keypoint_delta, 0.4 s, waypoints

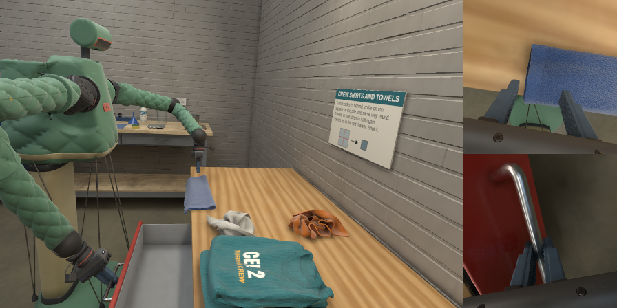R -361 689 821, 66 74 10, -74 67 -11, 12. L -170 524 1631, 1 100 -9, 14 -9 -99, 55. Base. Camera 1387, 2 24 97, 100 -7 0

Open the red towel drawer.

R480499497491509498508493500 L500500500
